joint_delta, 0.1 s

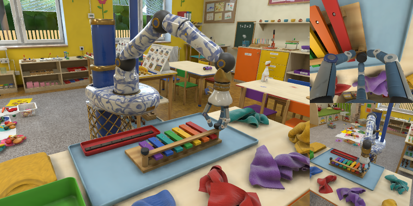R joints -2 47 7 75 -6 58 -30, 621 57 88, 0 0 -100, 77 64 0, 33, tips 0 -25 147, 21 12 146, -22 12 146. Torso joints 464. Base. Camera 1041 -670 466, -70 63 -34, 67 74 1

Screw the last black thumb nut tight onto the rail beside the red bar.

R539505565502443501251499t500501500i500500500m500500500 B500500500
